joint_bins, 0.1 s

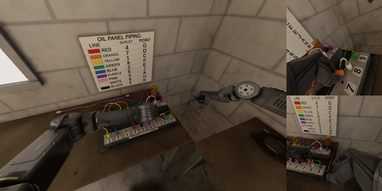R joints 94 77 -101 105 117 -43 16, 497 -265 178, -20 57 -80, 97 21 -9, 16, tips 13 19 104, 13 59 105, 5 36 63, -8 33 56, -18 33 50. L joints 63 17 -83 101 26 -71 81, 513 -79 63, 5 -22 -97, -98 17 -9, 4, tips 12 -27 104, 13 -50 105, 5 -37 56, -8 -33 51, -18 -33 46. Torso joints 743. Base. Head 0 42. Camera 137 -2 570, 74 0 -67, 0 -100 0

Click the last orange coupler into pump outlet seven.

128 128 128 128 128 128 128 52 128 128 128 128 128 128 128 128 128 128 128 128 128 128 128 132 129 129 130 135 126 122 0 129 129 129 128 128 128 128 128 128 128 128 127 128 127 127 128 128 128 128 128 128
